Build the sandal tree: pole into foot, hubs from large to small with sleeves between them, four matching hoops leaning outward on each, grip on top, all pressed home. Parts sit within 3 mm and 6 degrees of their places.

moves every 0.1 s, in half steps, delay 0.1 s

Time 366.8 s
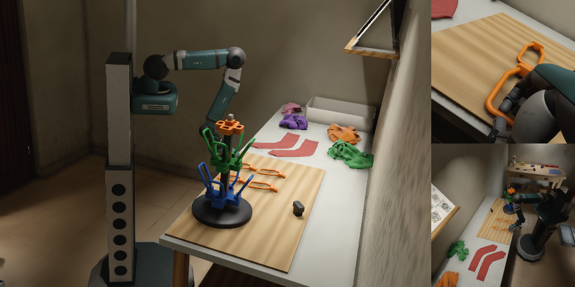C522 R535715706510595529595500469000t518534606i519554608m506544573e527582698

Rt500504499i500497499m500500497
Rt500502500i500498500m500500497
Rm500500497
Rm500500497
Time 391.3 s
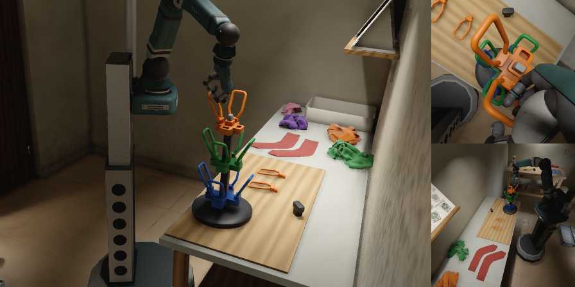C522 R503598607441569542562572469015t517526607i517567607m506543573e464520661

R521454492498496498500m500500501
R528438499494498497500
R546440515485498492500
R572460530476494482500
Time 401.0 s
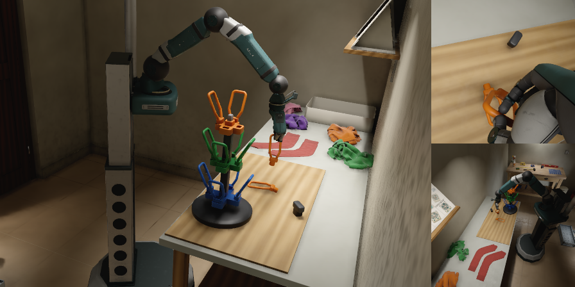C522 R575649653503581558506558419000t518534607i520554609m506544564e499536670

R476424424504566496500
R476424424504566496500i500493495m500501499
R476426426504566496500
R474426426504564498500
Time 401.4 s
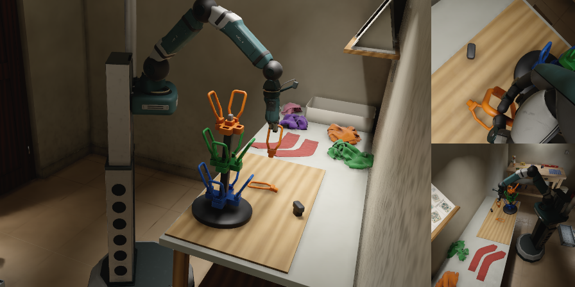C522 R571633637535579550468560427000t518535607i520554609m506545563e489529668

R474426424504564498500
R474428426504564498500
R472428427504564498500
R470430427506564499500
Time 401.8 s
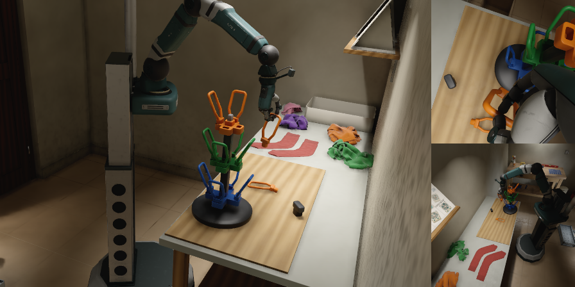C522 R566616620557577529439563452000t518534607i519554608m506545563e482525666

R470432425506564499500
R468434425506564499500
R464438425506564501500
R462440424506566501500
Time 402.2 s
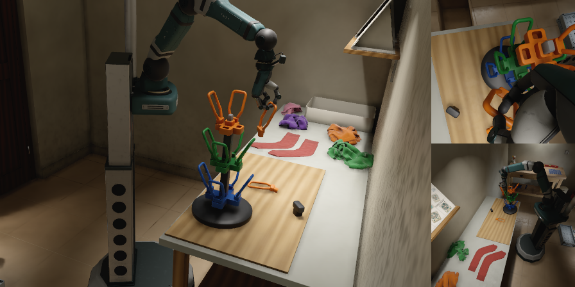C522 R559601602565576502424565489000t518534607i519554608m506545563e479525662

R458448426506566503500
R454456433509562505500
R459474452507548505500
R467490471504530504500
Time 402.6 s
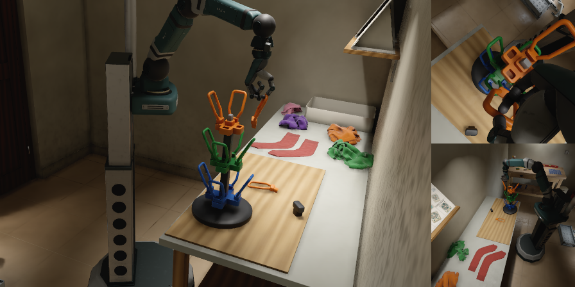C522 R549590586557579476427562529000t518534607i519554608m506545563e479528656

R481498488502514502500
Rt500505497i500494496
Rt500503498i500496497
R502500502500500500500m500499502
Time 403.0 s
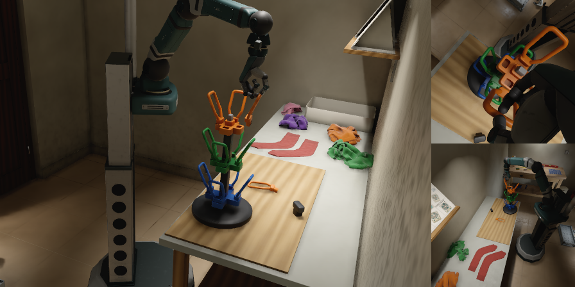C522 R545590583553580472429560537001t518534607i519554608m506545563e478528655

Ri501497498
R496500502m500499503
R479502506500504500500
R459504510500506500500
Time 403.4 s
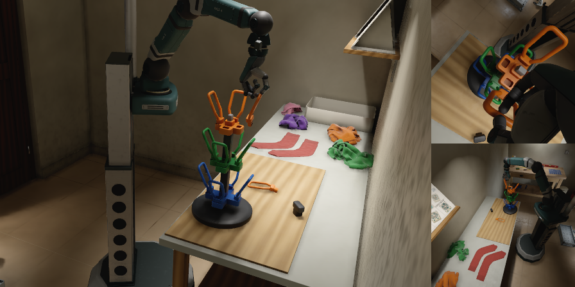C522 R545590584553580472429560537000t518534607i519554608m506544565e477527656

R455504511500506500500
R467504508500504500500i500496498
R484504504
R496502500
